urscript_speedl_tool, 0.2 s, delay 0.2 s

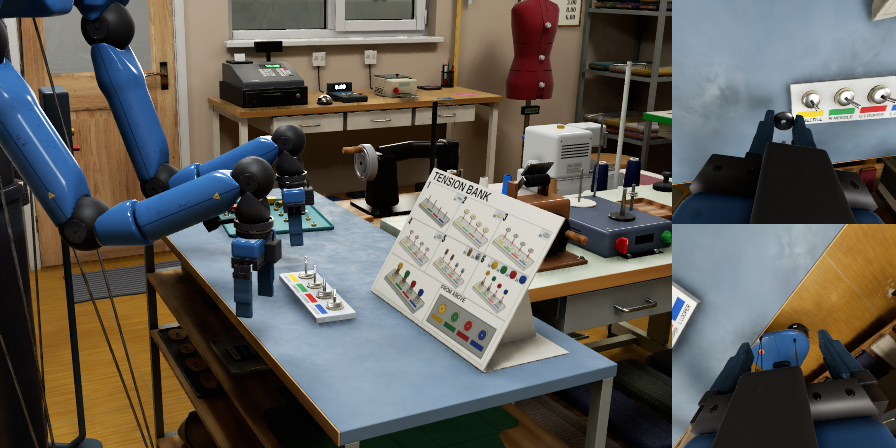R -139 550 1342, 0 100 0, -27 0 -96, 94. L -84 561 1739, 7 100 -1, 9 -1 -100, 28. Base. Camera 652, 0 29 96, 100 -1 0

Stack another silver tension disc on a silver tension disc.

speedl(in_tool([0.000, 0.000, 0.000, 0.00, 0.00, 0.00]), a=5) # right
rq_move(0) # right
speedl(in_tool([0.053, 0.173, 0.013, 0.04, -0.16, 0.00]), a=5) # left
rq_move(193) # left
set_base([0.000, 0.000, 0.00])
